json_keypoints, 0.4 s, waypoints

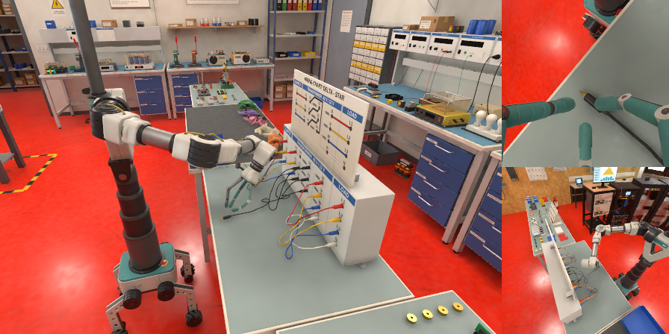R 448 -261 860, -60 -10 -80, 79 13 -60, 26, tips 0 -20 199, 17 9 200, -16 10 199. Base. Camera 258 -1279 1619, 24 85 -48, 96 -28 -1
{"arm": {"points": [519.5, -248.9, 955.3, 429.9, -264.1, 873.6, 466.2, -258.3, 845.7], "thumb": [0.0, -20.3, 199.5], "index": [16.8, 9.3, 199.6], "middle": [-16.3, 9.6, 199.4]}, "base": [0.0, 0.0, 0.000]}

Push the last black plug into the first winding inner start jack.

{"arm": {"points": [507.1, -250.6, 914.9, 415.8, -265.9, 834.7, 453.3, -259.8, 805.3], "thumb": [0.0, -20.9, 199.7], "index": [18.0, 9.9, 200.0], "middle": [-17.3, 10.1, 199.8]}, "base": [0.0, -0.1, 0.000]}
